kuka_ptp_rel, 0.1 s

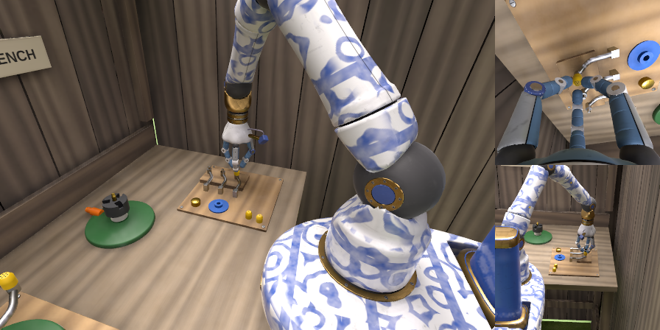R joints 27 39 -22 104 21 42 -102, 392 -325 73, 0 0 -100, 76 65 0, 16, tips 0 -18 147, 13 8 146, -13 8 146. Torso joints 592. Base. Camera 189 354 506, 21 -83 -52, -97 -26 3

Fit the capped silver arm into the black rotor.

PTP_REL {A1 0.01, A2 -0.02, A3 0.00, A4 0.05, A5 0.01, A6 -0.03, A7 -0.02}
GRIP(30.6)
